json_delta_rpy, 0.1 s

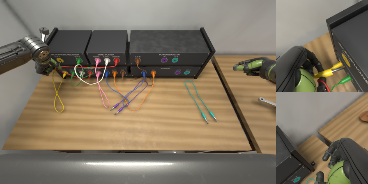R 462 -431 262, 54 52 -66, 56 -81 -18, 14, tips 17 26 106, 17 67 108, 6 43 74, -10 40 66, -22 39 59. L 527 436 163, 27 -20 -94, -6 -98 19, 1, tips 16 -34 108, 19 -55 108, 7 -45 63, -10 -44 55, -22 -42 50. Base. Head 0 58. Camera 90 -2 640, 52 0 -85, 0 -100 0

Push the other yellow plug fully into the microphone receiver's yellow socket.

{"left": {"position": {"x": 1.0, "y": 0.5, "z": -0.4}, "rotation": {"roll": 0.0, "pitch": -1.2, "yaw": 1.6}, "grip": 0.00}}
